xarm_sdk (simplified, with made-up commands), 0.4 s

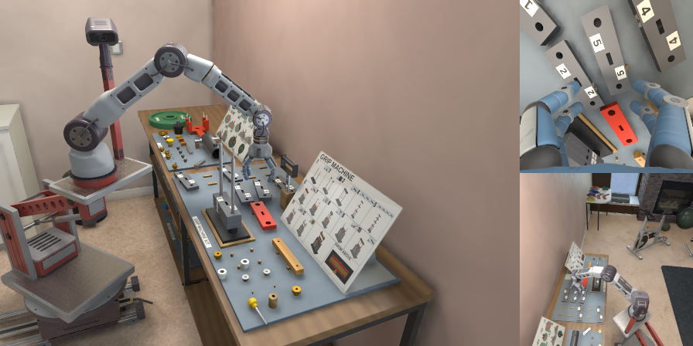R 833 341 115, 0 -1 -100, 94 34 0, 75, tips 18 -45 146, 18 46 146, -18 45 146, -18 -46 146. Base. Camera 1455 -861 798, -41 80 -44, 88 47 4
arm.set_servo_cartesian([833.4, 340.9, 114.8, -179.8, 0.3, 109.6])
arm.set_gripper_position(504)
arm.move_thumb(18.2, -45.2, 146.3)
arm.move_index(18.4, 45.5, 146.4)
arm.move_middle(-18.4, 45.1, 146.5)
arm.move_ring(-18.4, -45.5, 146.4)
base.move(0.0, 0.0, 0.0)

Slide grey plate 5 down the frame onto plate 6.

arm.set_servo_cartesian([824.4, 386.3, 86.0, -179.8, -0.1, 106.3])
arm.set_gripper_position(505)
arm.move_thumb(18.2, -45.4, 146.3)
arm.move_index(18.4, 45.9, 146.4)
arm.move_middle(-18.4, 45.4, 146.5)
arm.move_ring(-18.4, -45.9, 146.4)
base.move(-0.1, -0.1, 0.0)
